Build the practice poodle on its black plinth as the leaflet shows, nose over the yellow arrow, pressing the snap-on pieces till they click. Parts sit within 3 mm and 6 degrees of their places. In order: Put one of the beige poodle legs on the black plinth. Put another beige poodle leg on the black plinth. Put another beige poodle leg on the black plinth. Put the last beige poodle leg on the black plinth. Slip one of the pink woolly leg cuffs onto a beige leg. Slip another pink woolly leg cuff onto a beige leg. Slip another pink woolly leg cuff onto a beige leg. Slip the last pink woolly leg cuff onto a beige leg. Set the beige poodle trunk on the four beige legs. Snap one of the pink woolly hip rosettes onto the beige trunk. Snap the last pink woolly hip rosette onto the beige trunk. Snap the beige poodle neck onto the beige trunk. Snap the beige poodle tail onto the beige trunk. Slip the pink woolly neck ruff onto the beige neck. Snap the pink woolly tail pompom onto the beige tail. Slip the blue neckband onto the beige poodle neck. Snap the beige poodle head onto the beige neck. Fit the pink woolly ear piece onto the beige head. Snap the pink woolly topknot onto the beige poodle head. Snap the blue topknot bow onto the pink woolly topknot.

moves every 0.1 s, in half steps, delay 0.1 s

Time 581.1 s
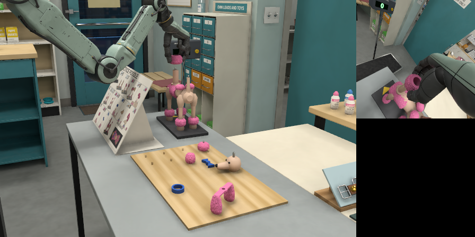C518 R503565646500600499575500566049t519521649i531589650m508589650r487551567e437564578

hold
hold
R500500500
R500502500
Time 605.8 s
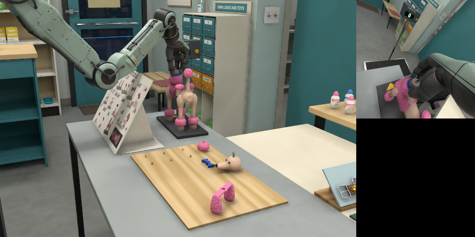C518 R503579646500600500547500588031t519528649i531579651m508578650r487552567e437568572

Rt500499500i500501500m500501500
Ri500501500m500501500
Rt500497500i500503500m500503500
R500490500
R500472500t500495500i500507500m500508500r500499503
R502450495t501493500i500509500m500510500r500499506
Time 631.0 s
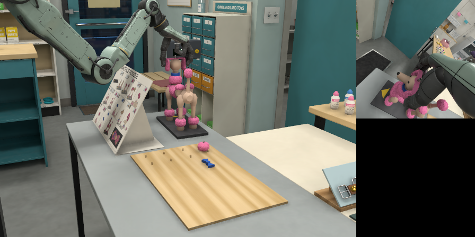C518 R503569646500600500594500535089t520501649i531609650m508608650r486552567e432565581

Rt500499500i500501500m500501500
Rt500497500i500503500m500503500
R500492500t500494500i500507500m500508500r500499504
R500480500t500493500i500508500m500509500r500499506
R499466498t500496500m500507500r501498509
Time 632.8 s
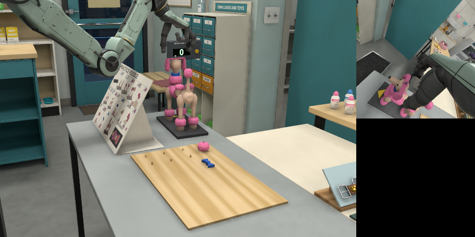C518 R505554640500600500593500537093t520500649i531612650m508612650r486548579e438560583

R536516389498486501500t500511500i500489500m500489500
R536528389498484501500t500511500i500489500m500489500
R535538392501484502500t500504500i500495500m500494500
R534548395501484502500t500503500m500498500
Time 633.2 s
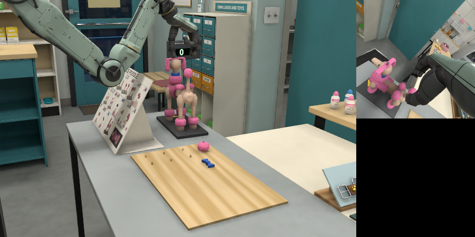C518 R512557617501600500588500547066t520513649i531598650m508599650r486548579e443566568

R532556400498482501500t500498500i500499500m500499500
R530568405498482501500t500502500i500496500m500496500
R528576411500482500500t500504500
R526580416500482500500
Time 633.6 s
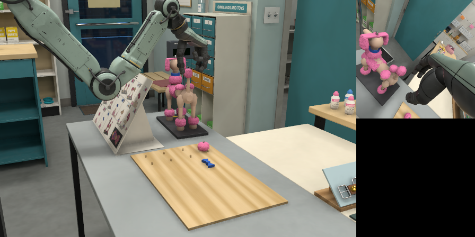C518 R519569595500600500581500559061t520515649i531595650m508595650r486548579e442573551

R525584419500482500500t500504500i499498500
R524590423500482500500t499500500i500499500
R524594428499484498500t500501500i500499500m500499500
R520598434499486498500i500501500m501500500
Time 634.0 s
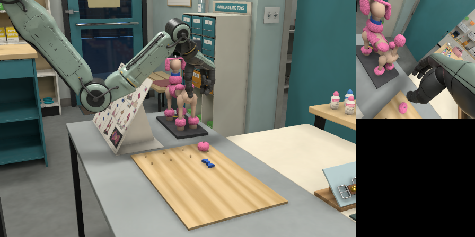C518 R525588576500600500571500570053t520520649i531592650m508592650r486548579e437579538

R517598442500486500500t500501500
R514596454500488500500m500501500
R510586469499492498500
R503566483499494498500
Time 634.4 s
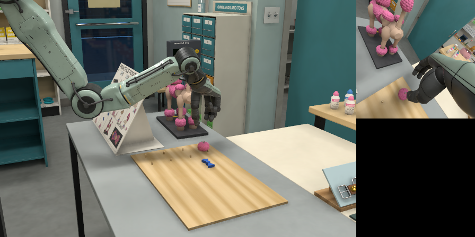C518 R529610563499600500563500578053t520520649i531593650m509592650r486548579e433581531

R499542494
R500518500
R500504500
hold
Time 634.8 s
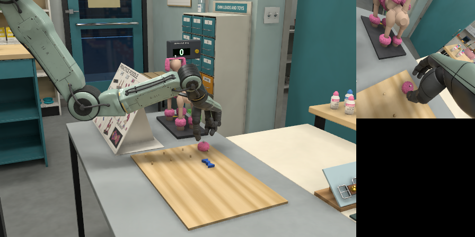C518 R530620561500600500561500579053t520520649i531593650m508592650r486548579e432582530

hold
R499514498
R499528498
R499536498
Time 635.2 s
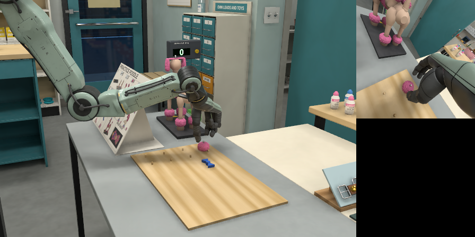C518 R529623561500600500561500579053t520520649i531593650m508592650r486548579e431583530

R499536498
R499534498
R500526500
R500514500
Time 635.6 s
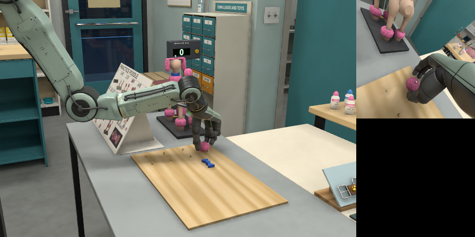C518 R529630560500600500561500579053t520520649i531593650m508592650r486548579e430583530

hold
hold
R500500500500498500500t500502500i500498500m500499500
Rt500505500i500495500m500495500
Ri500495500
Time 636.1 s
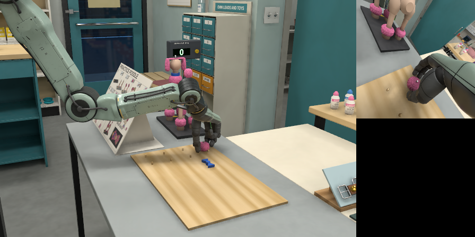C518 R529631561500600500561500580053t520520649i531592650m508592650r486548579e430583530

Rt500505500i500495500m500495500
Rt500504500i500495500m500495500
Rt500504500i500495500m500495500
Rt500504500i500495500m500495500
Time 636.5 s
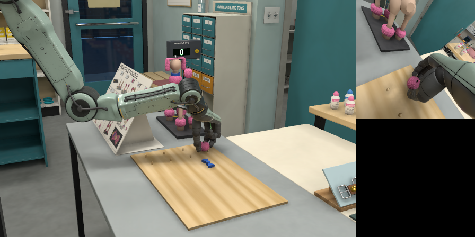C518 R529631561500600500560500580041t520526649i531586650m508586650r486548579e430583530

Rt499500500i500499500m500495500
Rt500501500i500499500m501500500
Rt500507498i500496499m500498499r500500499
Rt501514497i499494498m500497498r500500496
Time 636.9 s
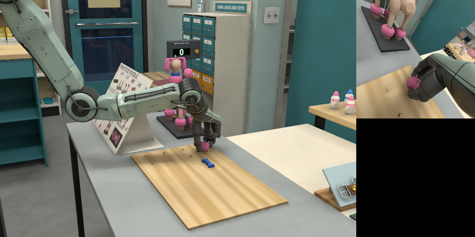C518 R530631561500600500560500580038t519526649i531583650m508583650r486548579e430583530

Rt501512498
R500496500t501511498i499494499m500495499r500500496
R500482500r500500497
R502464504t501511498i500493499r500500497
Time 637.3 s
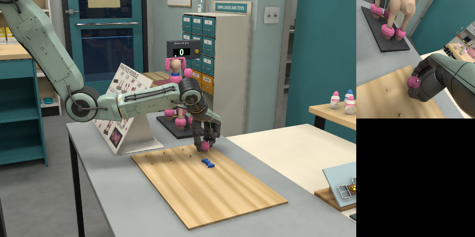C518 R529631561500600500560500580035t520529649i531583650m508583650r486548575e430583530

R507444521m500494498r500501497
R513430543500498500500t501512498r500501497
R521422565500496500500r500501497
R528422582r500501497
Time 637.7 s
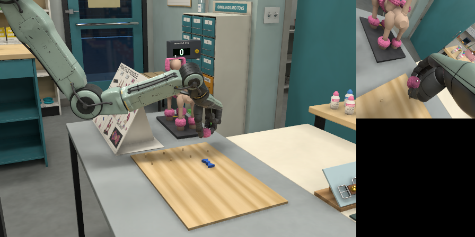C518 R532617567501600500560500580035t520529649i531583650m509582650r486549571e433582532

R531426592500496500500
R528428595500494500500
R521428594r500502499
R514428595500496500500t502513497i498493498m499494498
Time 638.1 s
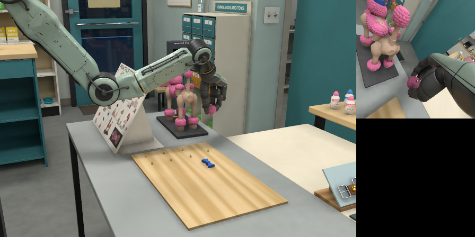C518 R538601587500600499557500582035t520529649i531583650m509582650r486550569e444574541

R504426595502494499500
R494424593502494499500
R481422590500494500500i499492498
R469422587502496499500
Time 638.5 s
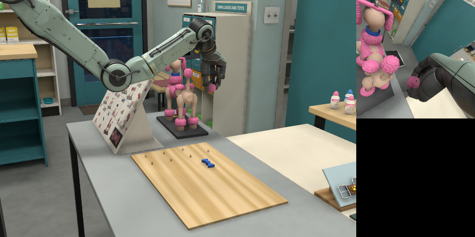C518 R538584608500600499554500584034t520529649i530583650m508582650r486552568e452564552

R458424581502496499500
R447426577500494500500t501515497i499491498m500493498
R439426574501494502500
R430428569501496502500
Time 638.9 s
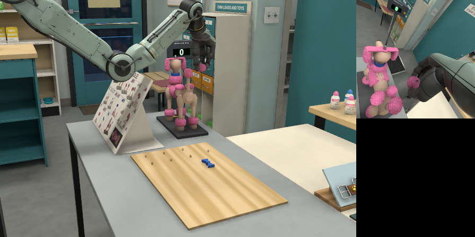C518 R528567626501600500550500586034t520529649i530583650m508582650r486552568e454559563

R424432565500496500500
R422440560500496500500
R427456553501496502500
R437474546
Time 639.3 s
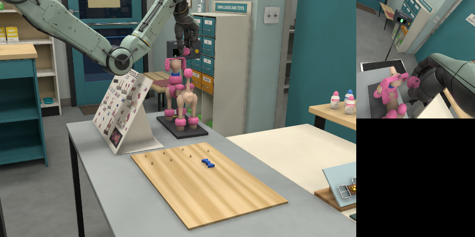C518 R511553640501600500548499588034t520529649i530583650m508582650r486552568e450555574

R459500532
R481518515500498500500
R494516505
hold
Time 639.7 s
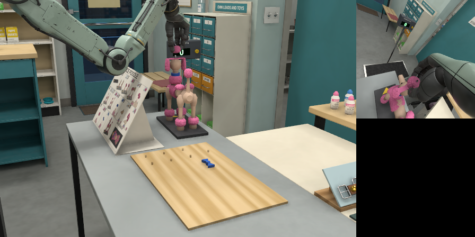C518 R503554646501600500547500588034t520529649i530583650m508582650r486552568e446556578

hold
R499504498499500503500
R500510496
R500514496
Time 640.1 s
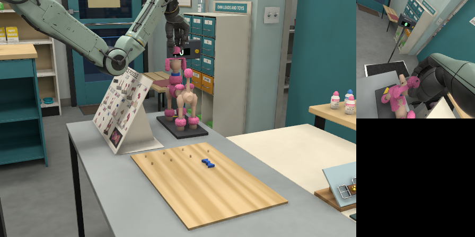C518 R503555646500600500547500588034t520529649i530583650m508582650r486552568e446557578

R501514497
R500514500t500515497
R500514500
hold
